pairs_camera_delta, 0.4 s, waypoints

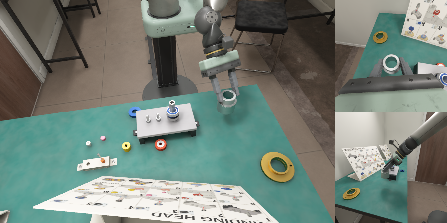R 184 -51 641, 31 94 17, -92 34 -18, 46. Base. Camera 643, -6 -60 -80

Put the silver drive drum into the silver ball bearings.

position x=-152 y=-30 z=-57 rotation rx=+1.0 ry=+7.7 rz=+10.0 grip=-10 | base forward=+0 left=+0 turn_left=+0.0
